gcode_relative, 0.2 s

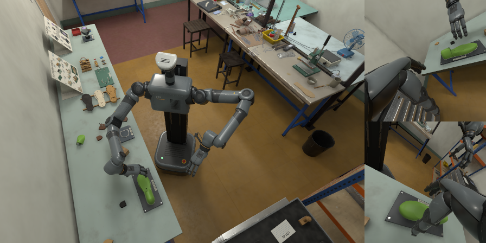R 591 -127 947, 3 -2 -100, -41 91 -3, 96, tips 17 -11 123, 29 103 124, 6 104 125, -18 104 121. L 505 233 1014, 16 -7 -98, -89 42 -17, 96, tips 17 13 122, 29 -106 123, 6 -107 125, -18 -107 121. Base. Camera 1005 244 2168, -58 -10 -81, -17 99 0

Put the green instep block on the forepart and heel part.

T1 G91 G1 X-17.9 Y-41.4 Z3.0 A0.1 B0.0 C-13.5 S96.0
